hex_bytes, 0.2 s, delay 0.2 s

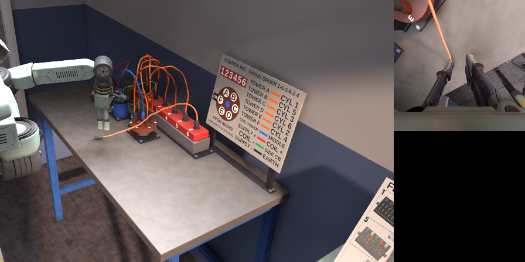R -315 805 1427, -3 100 7, -6 7 -100, 27. Base. Camera 909, 3 50 87, 100 -7 0

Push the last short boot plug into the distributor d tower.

77779C8C67DE7FA7DDC72800800800
